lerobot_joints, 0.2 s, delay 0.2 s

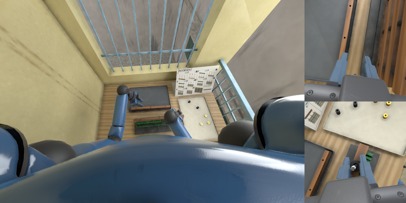R joints -26 -25 125 -33 -97 81, 322 -234 238, 27 -47 -84, -87 -50 0, 21. L joints -11 4 102 26 -101 -74, 450 47 242, -1 -44 -90, -100 2 0, 33. Torso joints 843. Base. Camera 92 -6 988, 44 -4 -90, -10 -100 0
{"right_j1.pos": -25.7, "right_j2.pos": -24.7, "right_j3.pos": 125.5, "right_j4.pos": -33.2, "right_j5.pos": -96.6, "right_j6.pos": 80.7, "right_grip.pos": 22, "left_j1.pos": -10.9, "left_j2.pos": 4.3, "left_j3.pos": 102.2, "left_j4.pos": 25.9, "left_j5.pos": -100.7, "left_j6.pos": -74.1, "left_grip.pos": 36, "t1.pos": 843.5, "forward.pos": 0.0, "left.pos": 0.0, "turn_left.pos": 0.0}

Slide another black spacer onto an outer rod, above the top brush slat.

{"right_j1.pos": -25.9, "right_j2.pos": -24.7, "right_j3.pos": 125.4, "right_j4.pos": -33.1, "right_j5.pos": -96.6, "right_j6.pos": 80.9, "right_grip.pos": 37, "left_j1.pos": -10.9, "left_j2.pos": 4.3, "left_j3.pos": 102.3, "left_j4.pos": 25.9, "left_j5.pos": -100.7, "left_j6.pos": -74.1, "left_grip.pos": 36, "t1.pos": 843.4, "forward.pos": 0.2, "left.pos": 0.1, "turn_left.pos": 0.0}
